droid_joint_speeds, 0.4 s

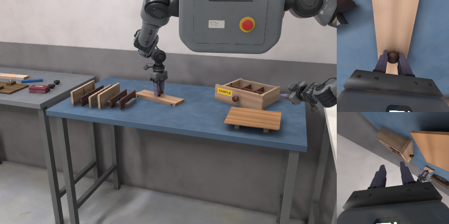R joints -8 72 -69 120 51 -3 -3, 357 -280 152, 90 33 -29, -44 59 -68, 40. L joints 48 22 -20 30 -65 -57 -66, 594 372 42, 0 0 -100, 82 -57 0, 30. Torso joints 614. Base. Camera -1215 -4 654, 91 16 -37, 17 -98 -1

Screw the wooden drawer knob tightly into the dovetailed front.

[0.00, 0.00, 0.00, 0.00, 0.00, 0.00, 0.00, 0.58, 0.08, 0.03, -0.24, -0.06, -0.05, 0.19, -0.74, 1.00, 0.000, 0.000, 0.000, 0.000]
